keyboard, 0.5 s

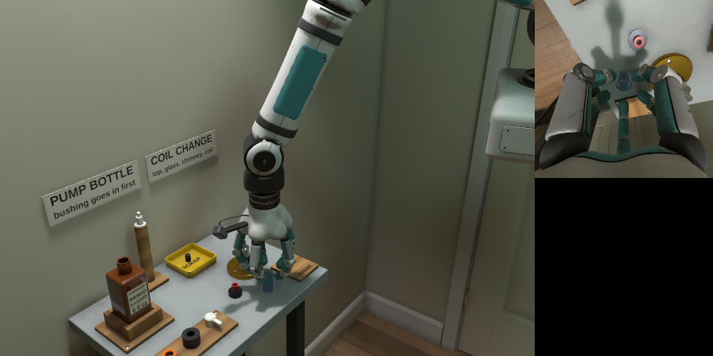R -16 589 823, 0 100 0, 38 0 93, 46, tips 0 -31 146, 29 -10 147, 18 25 146, -18 25 146, -30 -9 147. Camera 641, -1 43 90, 100 3 0

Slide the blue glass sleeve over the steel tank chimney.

> f15 x10 thumb 0 5 0 index -4 2 0 middle -3 -4 0 ring 3 -4 0 little 5 1 0
